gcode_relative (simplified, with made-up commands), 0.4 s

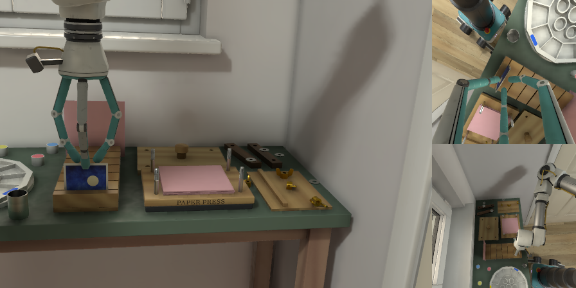R 336 -142 91, 0 0 -100, 98 20 0, 23, tips 0 -18 200, 15 9 199, -16 9 200. Base. Camera -451 -380 380, 95 2 -30, 4 -100 5

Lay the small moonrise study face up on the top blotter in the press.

G91 G1 X-2.0 Y-0.3 Z-7.1 A0.0 B0.0 C0.0 S24.0
